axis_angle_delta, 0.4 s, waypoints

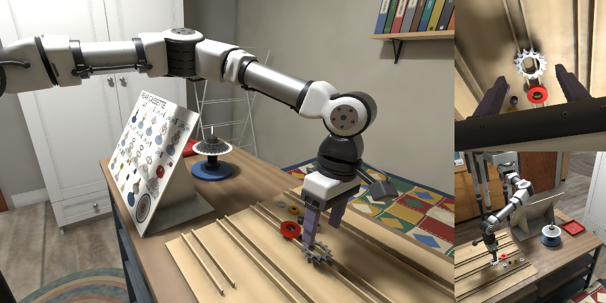R 709 -381 79, -1 0 -100, -100 4 1, 74. Base. Camera 344 -548 377, 56 74 -38, 80 -60 3

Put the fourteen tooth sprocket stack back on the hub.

position: -0.1 0.1 -4.8; rotation: -0.29 -0.55 -0.78 1.0
base: 0.0 0.0 0.0
